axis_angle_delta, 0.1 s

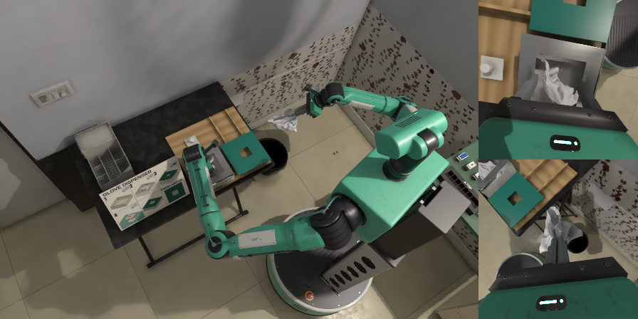R 532 -180 904, 42 40 -82, 68 -73 -1, 2. L 631 274 815, -3 -34 -94, -97 22 -5, 81. Base. Camera 67 758 2383, 28 -35 -89, -68 -73 6

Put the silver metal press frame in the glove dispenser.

right position: 0.0 0.0 0.0; gripper: 0.3
left position: -0.2 0.4 0.1; gripper: 9.0
base: 0.0 0.0 0.0
